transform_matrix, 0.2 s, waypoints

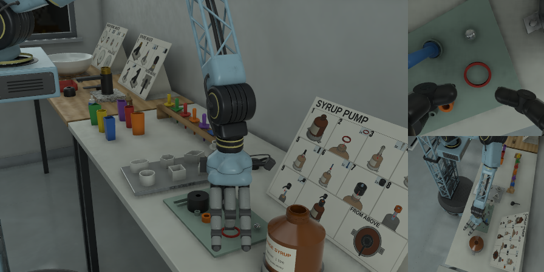R 466 -499 46, 0 0 -100, -43 -90 0, 48, tips 0 -36 158, 30 125 157, 0 35 160, -30 125 157. Camera 40 -1246 576, 41 84 -36, 90 -44 0
matrix: 0.901 -0.435 0.001 0.466 -0.435 -0.901 0.001 -0.499 0.001 -0.001 -1.000 0.046; gripper: 0.048; thumb: 0.000 -0.036 0.158; index: 0.030 0.125 0.157; middle: 0.000 0.035 0.160; ring: -0.030 0.125 0.157

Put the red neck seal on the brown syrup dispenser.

matrix: 0.900 -0.435 0.003 0.467 -0.435 -0.900 0.000 -0.501 0.002 -0.002 -1.000 0.043; middle: 0.000 0.034 0.161
